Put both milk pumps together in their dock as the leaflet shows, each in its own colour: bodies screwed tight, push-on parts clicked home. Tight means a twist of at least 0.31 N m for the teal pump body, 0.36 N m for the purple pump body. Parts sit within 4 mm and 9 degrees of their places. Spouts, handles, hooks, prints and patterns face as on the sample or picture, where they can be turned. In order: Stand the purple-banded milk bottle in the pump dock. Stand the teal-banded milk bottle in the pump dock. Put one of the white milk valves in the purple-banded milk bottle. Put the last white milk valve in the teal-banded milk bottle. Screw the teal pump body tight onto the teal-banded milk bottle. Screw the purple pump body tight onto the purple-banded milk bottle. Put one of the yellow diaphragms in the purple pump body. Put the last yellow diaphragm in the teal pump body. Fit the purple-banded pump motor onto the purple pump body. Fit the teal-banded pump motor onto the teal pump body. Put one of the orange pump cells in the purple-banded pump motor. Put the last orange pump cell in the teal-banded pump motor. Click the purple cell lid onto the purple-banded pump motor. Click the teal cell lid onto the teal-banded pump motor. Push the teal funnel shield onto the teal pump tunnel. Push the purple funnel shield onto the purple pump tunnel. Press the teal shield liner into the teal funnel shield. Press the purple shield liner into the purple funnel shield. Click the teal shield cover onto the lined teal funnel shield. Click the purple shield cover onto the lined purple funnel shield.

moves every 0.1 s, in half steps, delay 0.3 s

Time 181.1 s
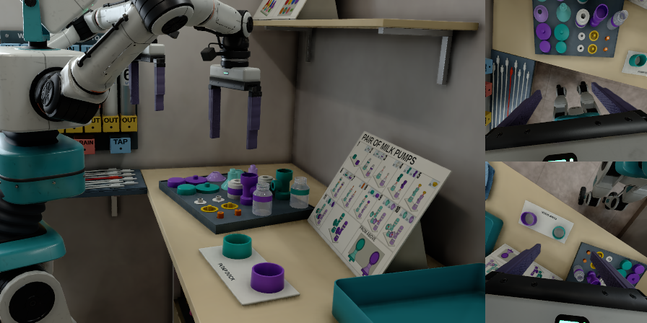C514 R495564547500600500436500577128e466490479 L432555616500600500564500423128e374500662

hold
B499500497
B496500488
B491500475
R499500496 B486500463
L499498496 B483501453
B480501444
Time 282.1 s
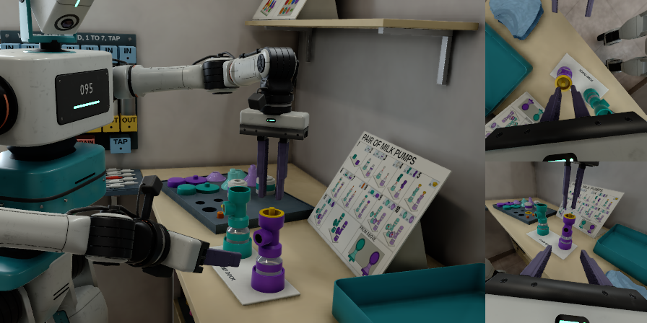C514 R492595462550541576584500445073e389549388 L516581504500600500405500532028e486527571

L476522600501510502500
L475522601501512502500
L476522603501512502500
L478522601501510502500
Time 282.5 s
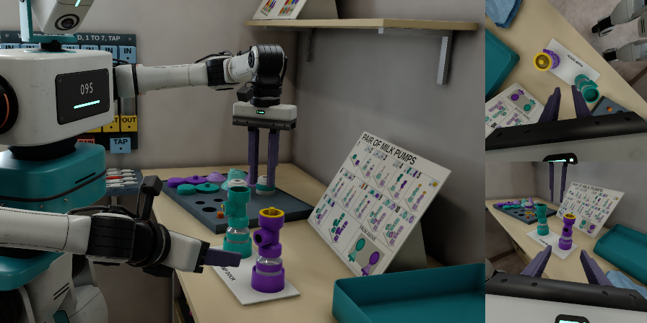C514 R492595462550541576584500445073e389549388 L512582526501600500408501539029e486527592

L478522601501510502500
L478522601501512502500
L478522601501512502500e443508583
L479520600501510502500e438502577
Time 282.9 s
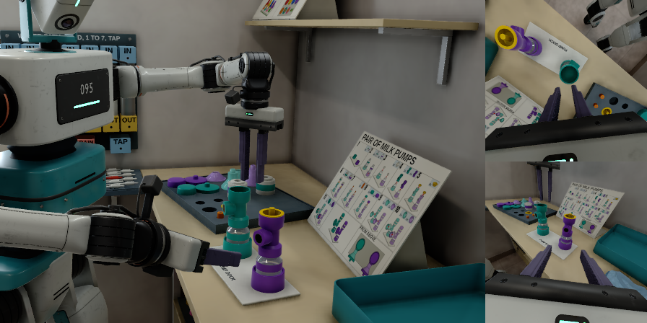C514 R492595462550541576584500445073e389549388 L507587548501600500412501547029e480531614

L476520600501510502500
L476522600501512502500
L479522600500512500500
L479522600500510500500
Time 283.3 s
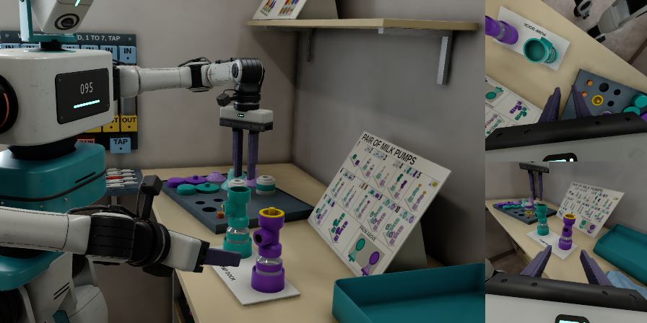C514 R492595462550541576584500445073e389549388 L502591570500600500416500554029e467534633

L476524600501510502500
L480536594501510502500
L483552585502510499500
L485568562502506499500
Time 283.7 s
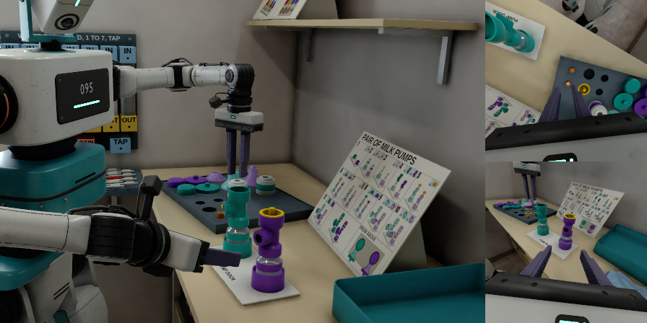C514 R492595462550541576584500445073e389549388 L497596593500600499421500562029e450535648

L490576539501504502500
L496566518
L501546507
L500522500
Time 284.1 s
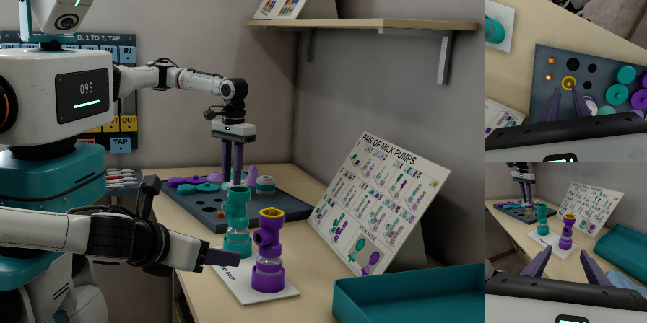C514 R492595462550541576584500445073e389549388 L493609609500600500425500566029e435536655

hold
hold
hold
L499514498
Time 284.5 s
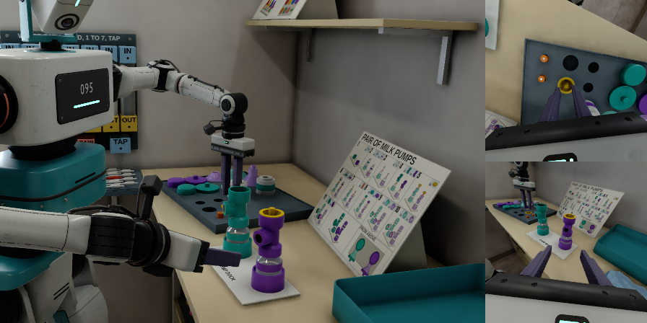C514 R492595462550541576584500445073e389549388 L493617611499600500425500567029e434537655

L499530498499500498500
L499534498
L500528500
L500518500
hold
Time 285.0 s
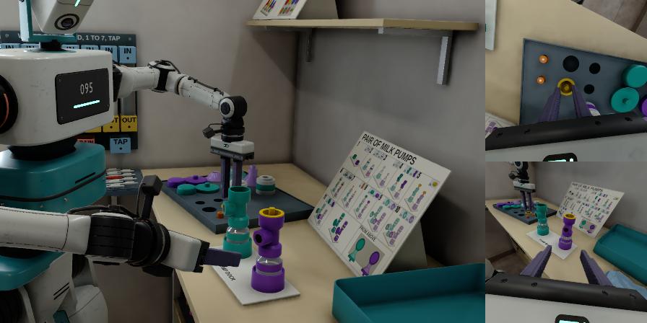C514 R492595462550541576584500445073e389549388 L493621610500600500425500567029e435537655

hold
L500498500500500500479
hold
L500500500
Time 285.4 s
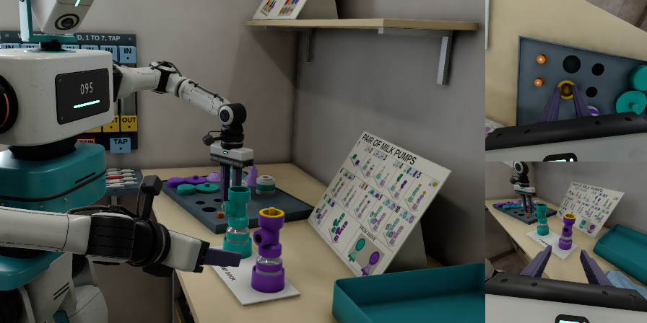C514 R492595462550541576584500445073e389549388 L493625610500600500425500567029e435537654

hold
hold
hold
hold
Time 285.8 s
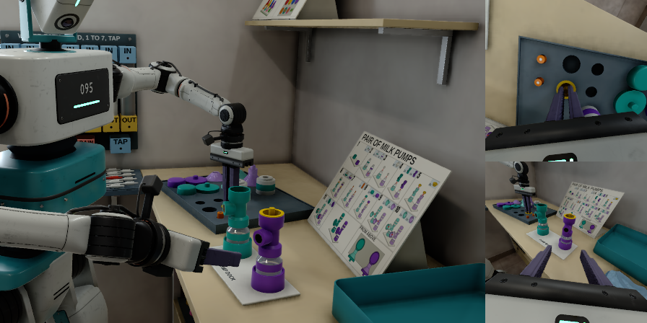C514 R492595462550541576584500445073e389549388 L493625610500600500425500567011e435537654

hold
L500482500
L500460497
L502436486500502500500
L502422470500508500500
L505426448500514500500
L507436428501520502500
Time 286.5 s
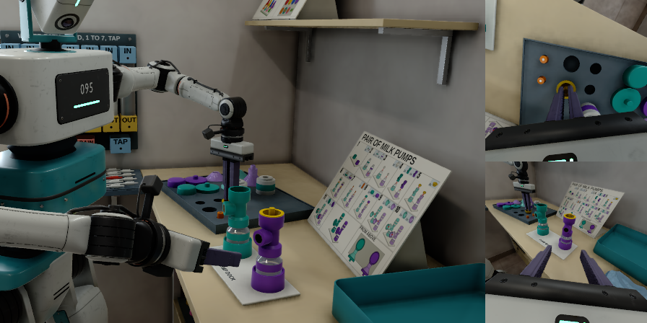C514 R492595462550541576584500445073e389549388 L493619610500600500426500567011e434537655

Re500502500 L510446416501524502500e568496470
L511452410500526500500
L511452410500526500500
L508454410498524501500
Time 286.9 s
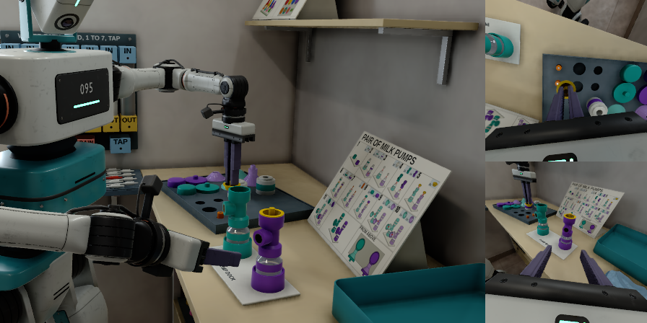C514 R492595462550541576584500445073e389549388 L494603597500600500434500575011e441537652

L508452410498524501500
L511452410500526500500
L511452410500526500500
L511454410500524500500e560474430
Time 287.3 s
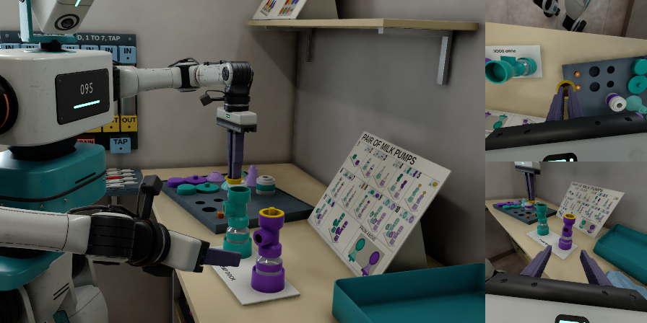C514 R492595462550541576584500445073e389549388 L496592577500600500450500587011e457535643

L508454410500524500500
L509456411498524501500
L510476416497524500500
L508498425499522498500
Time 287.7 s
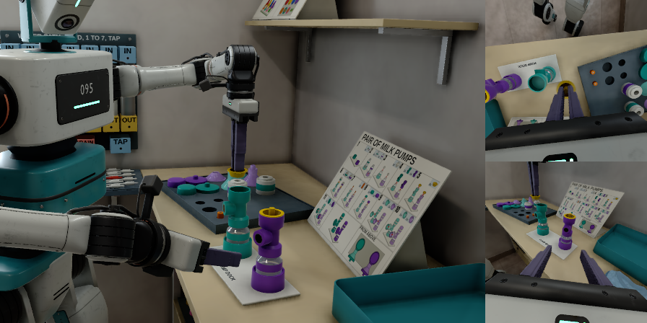C514 R492595462550541576584500445073e389549388 L499582557500600501468499595011e472531628

L506518452500514500500
L502530480
L500522497
L500508500
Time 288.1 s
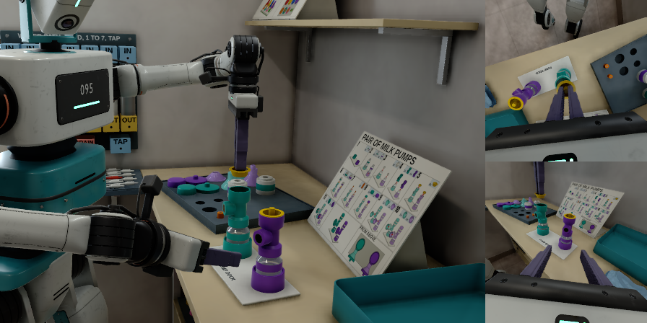C514 R492595462550541576584500445073e389550388 L500578539500600500485500599011e481527611

L500500500499500498500
hold
hold
L501510502
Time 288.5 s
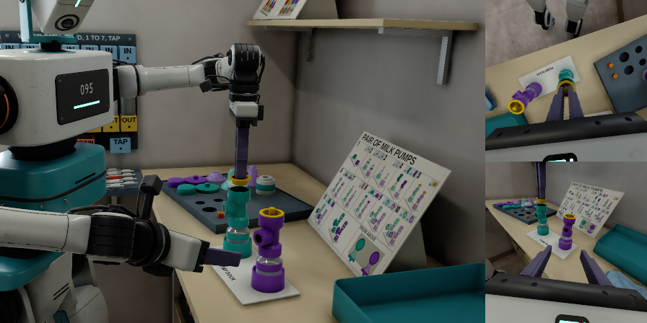C514 R492595462550541576584500445073e389550388 L500582538500600500485500599011e482529609

L501520502
L498526501
L498526501
L500524500
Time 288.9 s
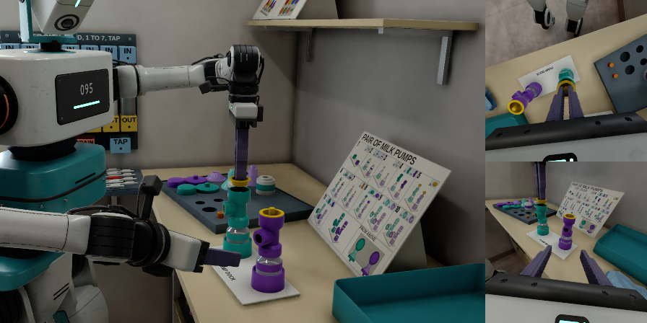C514 R492595462550541576584500445073e389550388 L500583539500600500485500599011e482530610

L500520500e500502500
hold
L500502500
hold
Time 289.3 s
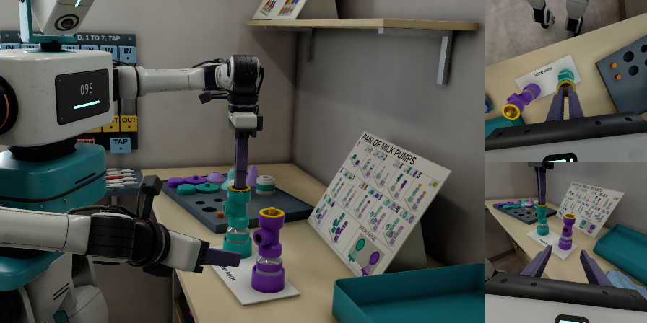C514 R492595462550541576584500445073e389550388 L500588539500600500485500599011e482533610

hold
hold
L500502500500500500514
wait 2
L500500500
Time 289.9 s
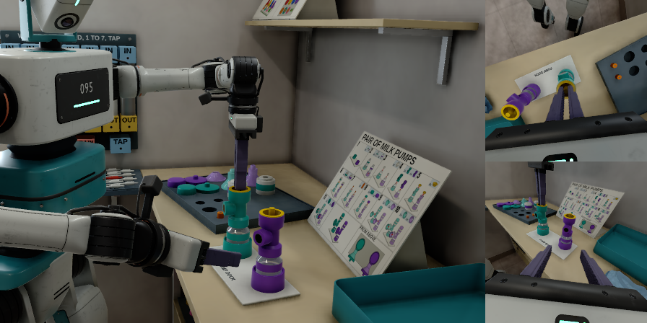C514 R492595462550541576584500445073e389549388 L500589539500600500485500599011e482532611

L498488501
L500470503
L500460520500494500540
L499458547500484500540
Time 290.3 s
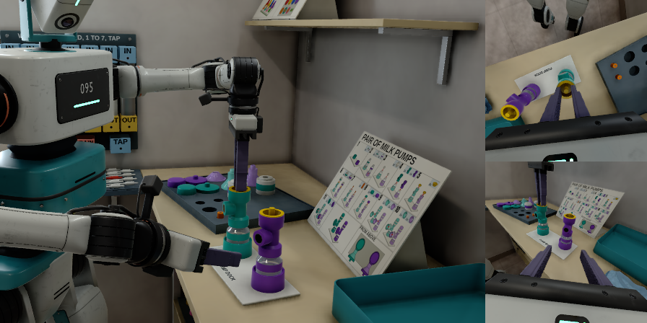C514 R492595462550541576584500445073e389549388 L500589539500600500485500599025e482532611

L498474572500478500530
L498502588500472500500
L497522596501470502500
L496528599501470502500
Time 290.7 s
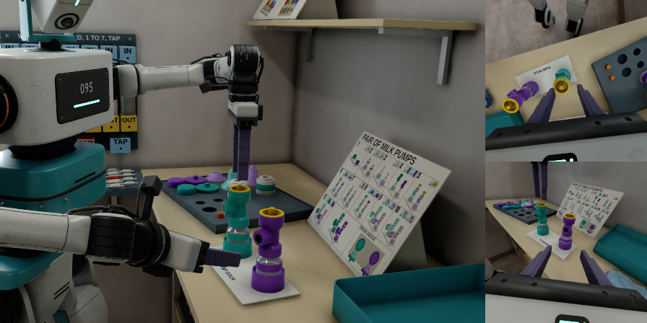C514 R492595462550541576584500445073e389549388 L500581544500600500480500598065e480529615

L496528599500470500500e436510573
L497528596500468500500e432508569
L497528596501468502500e435506556
L497528596501470502500
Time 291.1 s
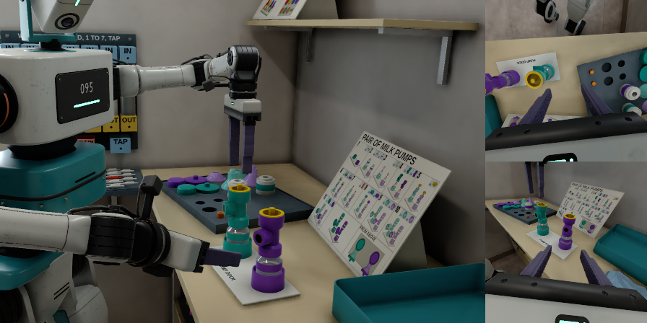C514 R492595462550541576584500445073e389549388 L500584564500600500459500591076e469532631

L498526598500470500500
L496528599502470499500
L498528598503470500500
L497528596501468502500
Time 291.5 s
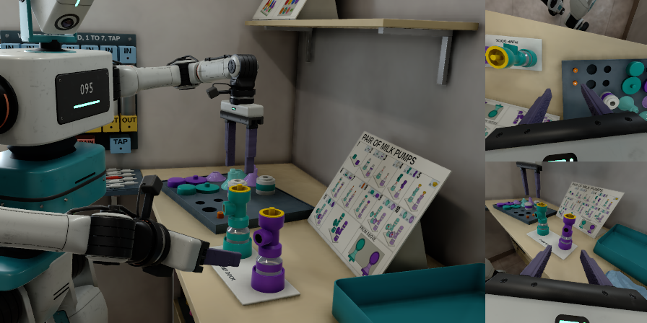C514 R492595462550541576584500445073e389549388 L499590586500600499438500579076e454534645

L497528596500468500500
L496526599502470499500
L497528594502472499500
L497532586502472499500
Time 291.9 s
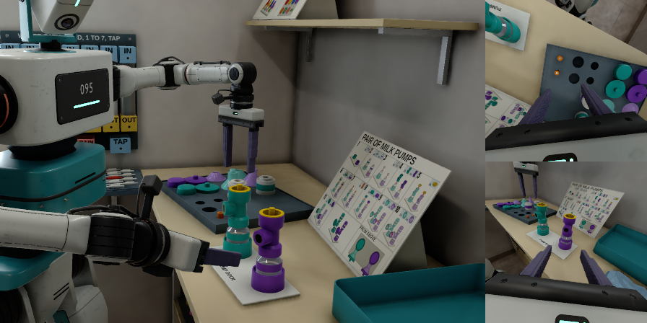C514 R492595462550541576584500445073e389549388 L499596607499600499421500562076e439535653

L497532568501478502500
L498530542501488502500
L500522520502494499500
L499510506
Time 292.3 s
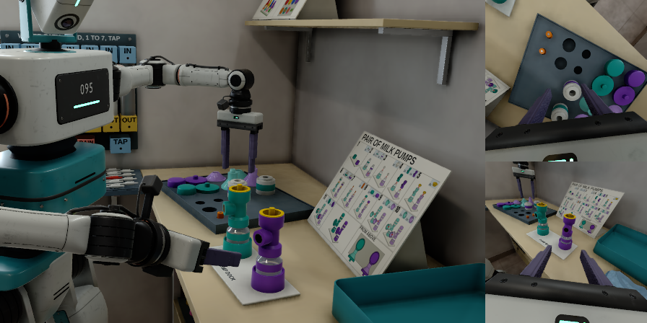C514 R492595462550541576584500445073e389549388 L498603628500600499409500543076e428535656

L500502500
hold
hold
L499516498
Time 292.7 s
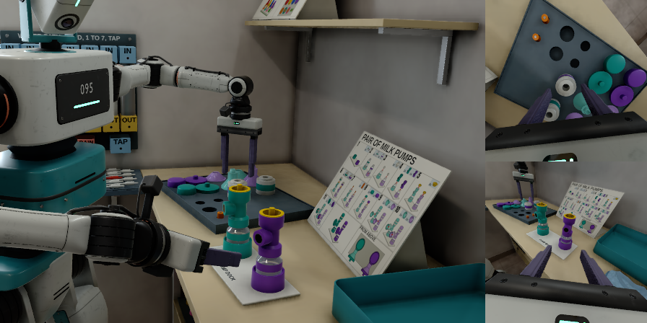C514 R492595462550541576584500445073e389549388 L498608634500600500407500537076e426535657

L499534498
L502546499
L500550500
L500544500
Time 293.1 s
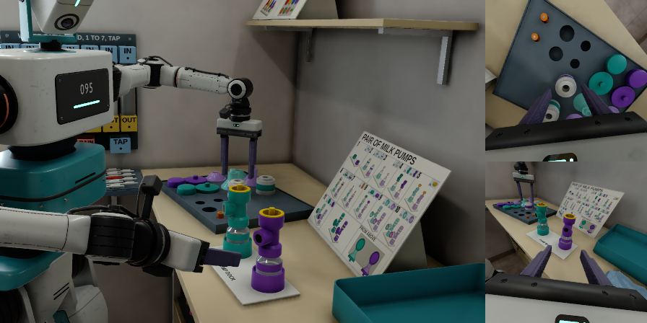C514 R492595462550541576584500445073e389549388 L498610634500600500407500537076e426535657

L500534500
L500518500
hold
hold
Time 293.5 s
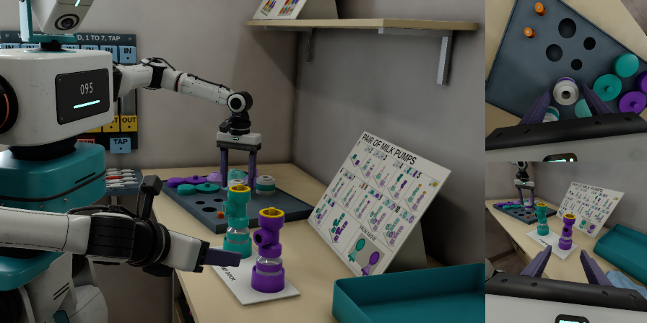C514 R492595462550541576584500445073e389549388 L498620634500600500407500537076e428535656

L500500500500500500472
hold
hold
hold
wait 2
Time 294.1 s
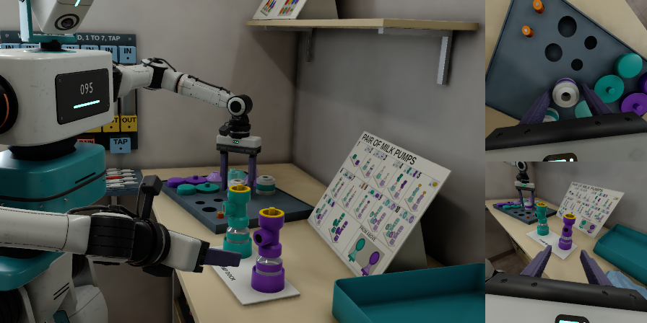C514 R492595462550541576584500445073e389549388 L498622634500600500407500537076e429535656

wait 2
L500480497
L503458490500502500500
L505438471500506500500
L506432447500510500500
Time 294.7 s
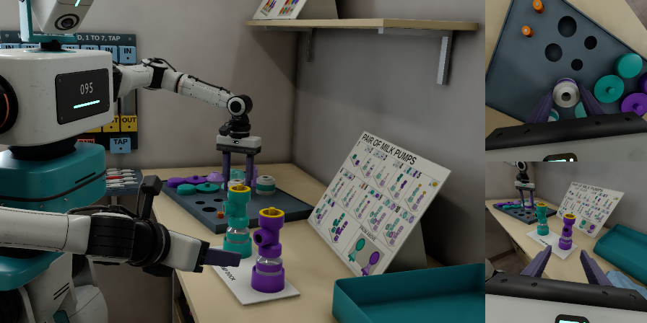C514 R492595462550541576584500445073e389549388 L498622634500600500407500537059e429535656

L512440422500514500500
L514456408500518503500
L515462402498518501500
Re500502500 L515464402500518500500e564498475
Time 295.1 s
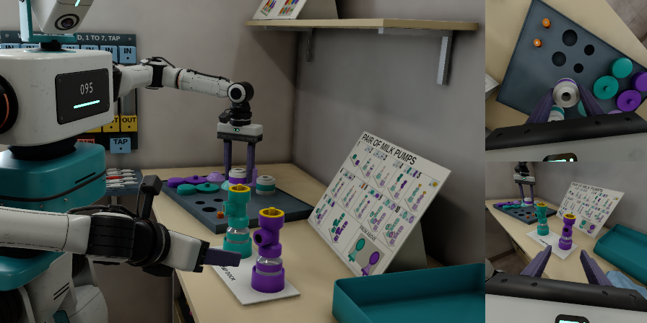C514 R492595462550541576584500445073e389549388 L499609628501600500409500541059e429535656

L515464399500518500500
L515462399500518500500
L514464400498518501500
L516464401497520500500
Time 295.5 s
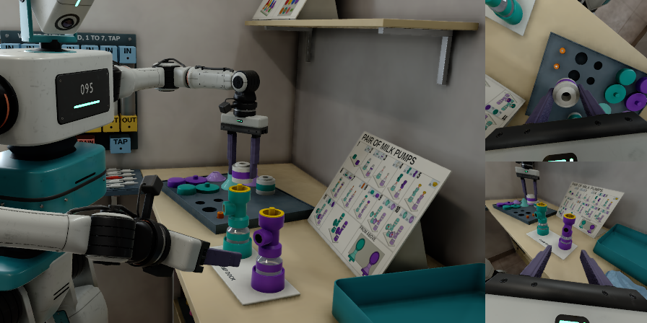C514 R492595462550541576584500445073e389550388 L502600607500600500415500553059e442536652

L516464401499520498500
L515464399500518500500e567484440
L514464400500518500500e565478431
L514464400500518500500
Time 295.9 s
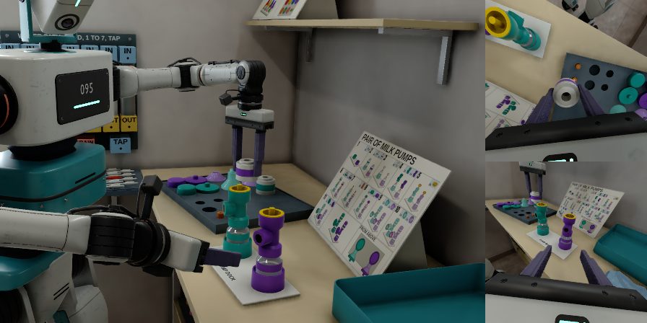C514 R492595462550541576584500445073e389550388 L505592584500600500424500565059e458535642

L516464401500518500500
L516464401497518500500
L515464402497518500500
L514464400499518498500
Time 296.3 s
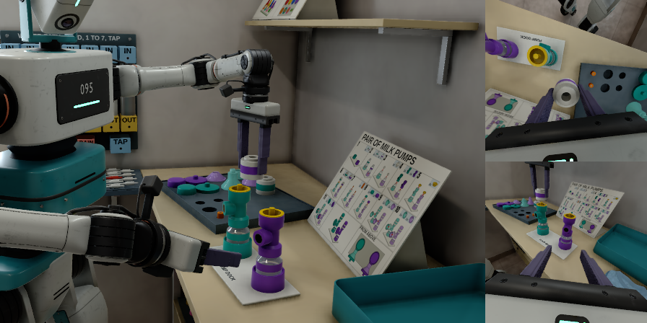C514 R492595462550541576584500445073e389550388 L508584562500600501433499575059e473531626

L515464399499520498500e530468405
L516464401499520498500
L516462401499518498500
L514464400499518498500
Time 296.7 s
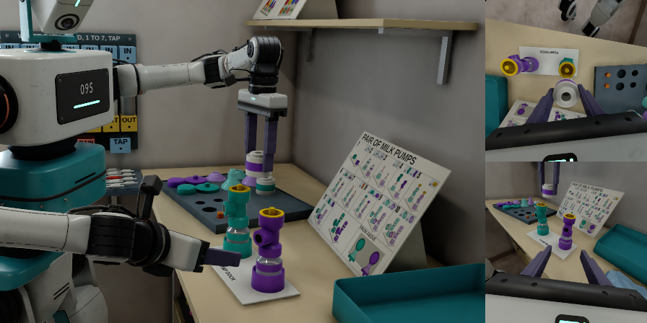C514 R492595462550541576584500445073e389550388 L511576540499600500445499583059e483527607

L515474399499518498500
L515488402499518498500
L512524422499514498500
L511556446499510498500
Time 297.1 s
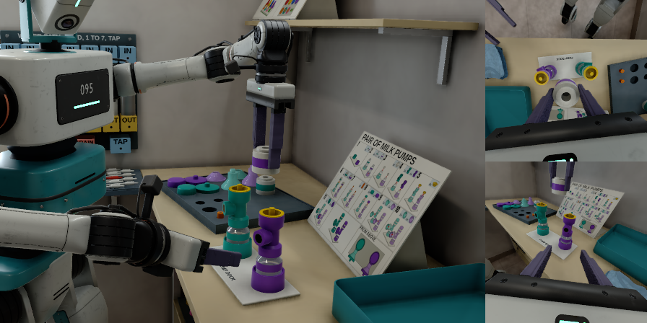C514 R492595462550541576584500445073e389550388 L514568518499600500457499590059e486521584

L507560474499506498500e502524480
L502546493e504516502
L500524500
hold
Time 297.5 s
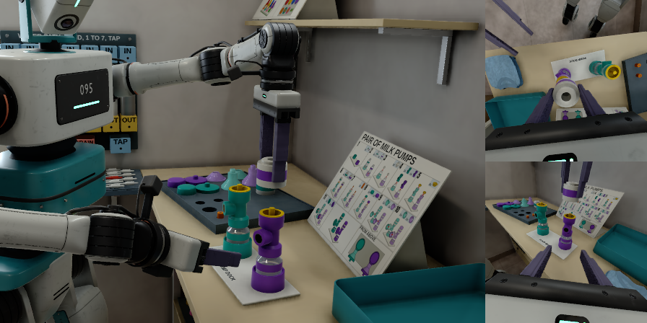C514 R492595462550541576584500445073e389550388 L517573500499600500468499595059e485522566

hold
hold
L500510500
L500522500
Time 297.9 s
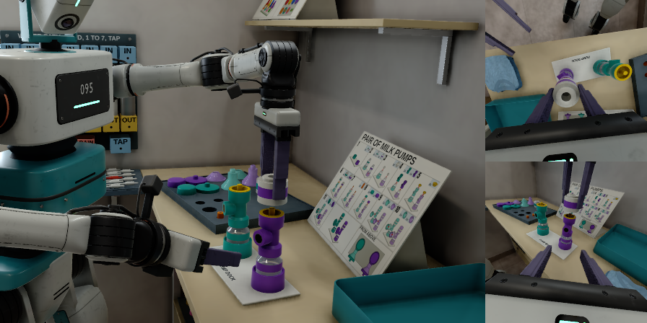C514 R492595462550541576584500445073e389550388 L517579499500600500469500595059e485524566

L501528502
L503528500
L500530500
L500530500
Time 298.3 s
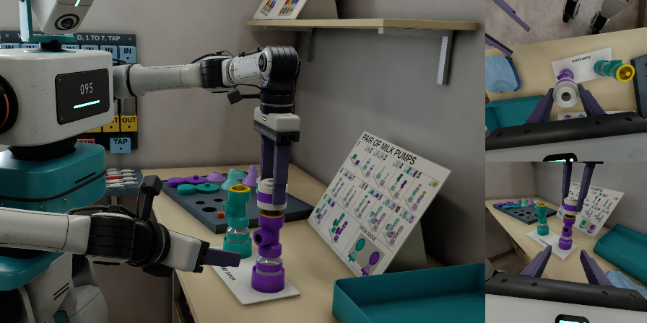C514 R492595462550541576584500445073e389550388 L517582499500600500469500595059e486526567

L500528500
L500530500
L500532500
R504502499500500500500 L500530500
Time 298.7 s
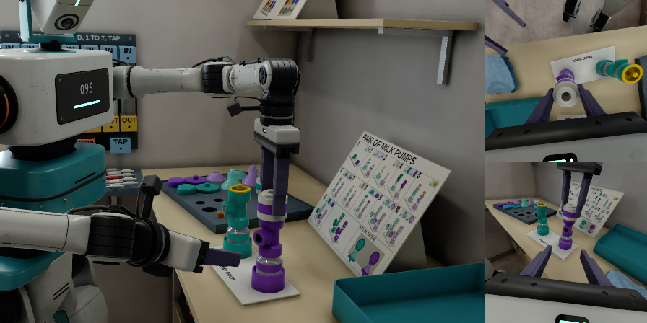C514 R492595462550541576584500445073e389550388 L517587499500600500469500595059e486529567

R504502499 L500518500
L500506500
L500504500501500502500
hold
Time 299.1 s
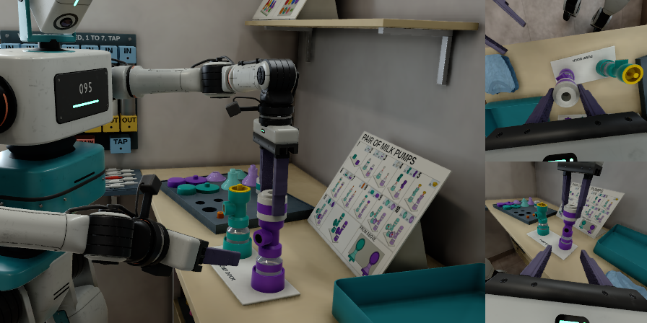C514 R492595462550541576584500445073e389550388 L517587499501600500469501595059e486529567

hold
hold
L501514502
L501524502
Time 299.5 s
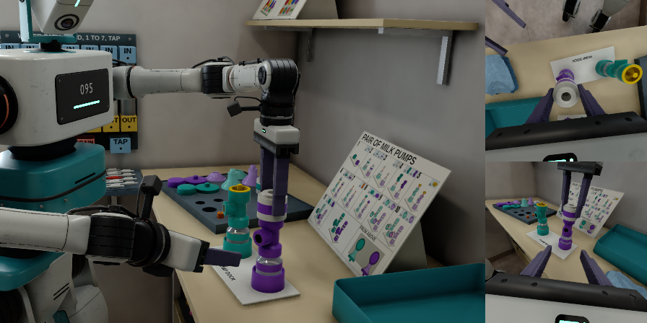C514 R492595462550541576584500445073e389550388 L517587499500600500469500595059e486529567

L501532502
L501540502
L501542502
L501538502
L500524500
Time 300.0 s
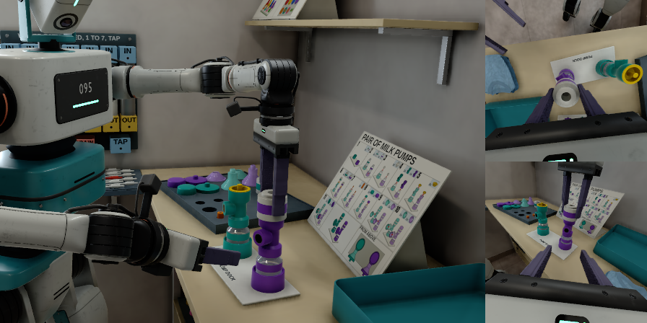C514 R492595462550541576584500445073e389550388 L517587499501600500469500595059e486530567

L500508500
L500506500
L500504500
hold
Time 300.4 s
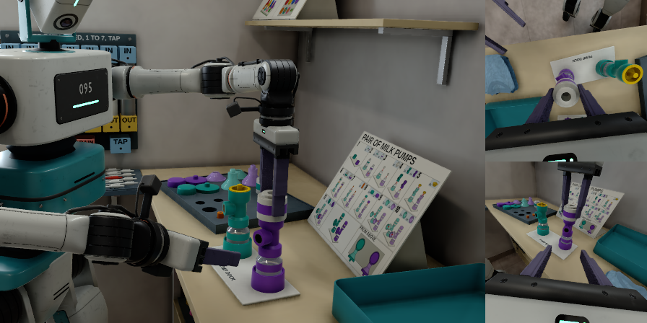C514 R492595462550541576584500445073e389550388 L517588499500600500469500595059e486530567

hold
L500500500
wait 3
L500500500500500500514
hold
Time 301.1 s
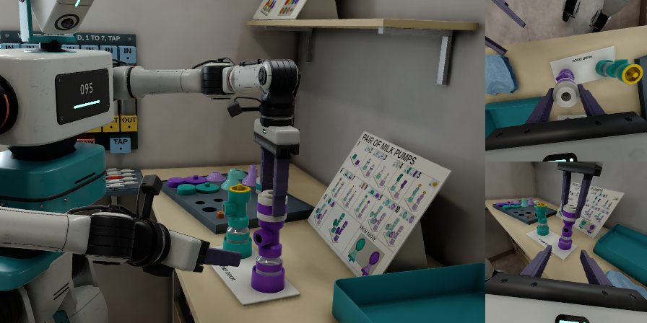C514 R492595462550541576584500445073e389550388 L517588499500600500469500595059e486530567

hold
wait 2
L500488500
L500470500
L499442506500498500500
